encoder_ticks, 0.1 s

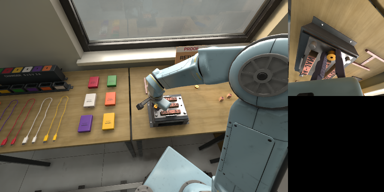R joints -39 29 28 117 -32 46 70, 277 383 84, 0 1 -100, 4 100 1, 23. Torso joints 501. Base. Camera -4 230 628, 45 35 -82, 62 -78 0
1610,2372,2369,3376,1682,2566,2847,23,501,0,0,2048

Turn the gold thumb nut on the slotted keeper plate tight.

1570,2364,2310,3373,1726,2556,3014,15,501,0,0,2048
